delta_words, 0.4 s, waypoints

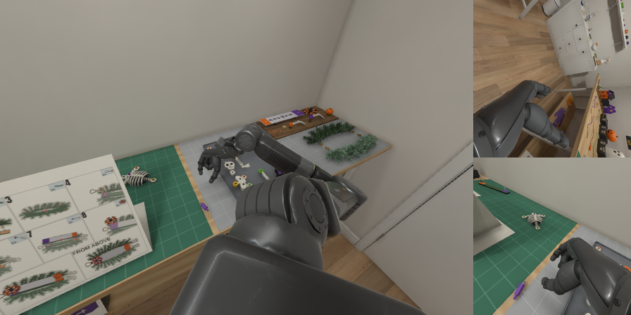R -100 470 429, -30 89 -34, -74 1 67, 25, tips 15 19 125, 15 75 125, 6 43 75, -10 40 66, -21 39 60. L -593 452 -509, -93 6 35, 26 -57 78, 96, tips 15 12 123, 21 -106 124, 4 -106 125, -13 -107 122, -28 -104 102. Base. Head -69 41. Camera 554, 1 66 75, 100 -2 0

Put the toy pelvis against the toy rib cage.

R right 0 tipaway 0 open 1t500500500i500500500m500500500r499500500l499500500 L right 0 tipaway 0 B493485401
